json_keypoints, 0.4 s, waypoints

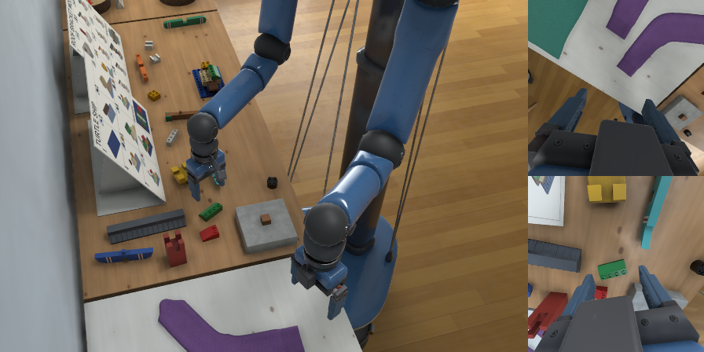R 437 -108 83, -2 0 -100, -100 -3 2, 73. L 528 394 262, 0 0 -100, 0 -100 0, 94. Base. Camera 1017 788 1258, -45 -52 -73, -77 64 2
{"right": {"points": [438.8, -107.9, 203.5, 483.6, -106.8, 82.7, 390.2, -109.4, 84.2]}, "left": {"points": [527.6, 394.4, 382.2, 527.5, 337.4, 262.2, 527.6, 451.4, 262.2]}, "base": [0.0, 0.0, 0.000]}

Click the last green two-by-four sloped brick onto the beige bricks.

{"right": {"points": [447.8, -90.1, 197.1, 494.5, -85.9, 77.2, 401.5, -95.3, 77.1]}, "left": {"points": [527.4, 394.1, 382.4, 527.4, 337.1, 262.4, 527.4, 451.1, 262.4]}, "base": [0.0, 0.1, 0.000]}
